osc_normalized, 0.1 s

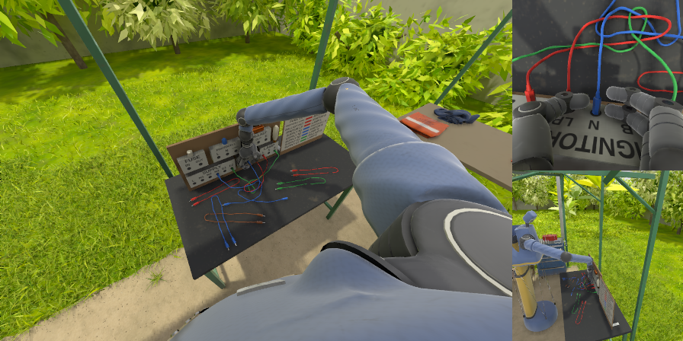R 848 -301 90, 6 -8 -100, -13 99 -8, 24, tips 0 -24 159, 15 23 160, -15 23 160. Base. Head -23 49. Camera 131 -38 909, 60 -26 -76, -40 -92 0

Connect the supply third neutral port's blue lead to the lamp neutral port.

[-0.028, -0.002, 0.043, 0.000, 0.000, 0.000, 0.69, 0.000, 0.000, 0.000, 0.000, 0.000, 0.000, 0.000, 0.000, 0.000, 0.000, 0.000, 0.000, 0.000, 0.000]
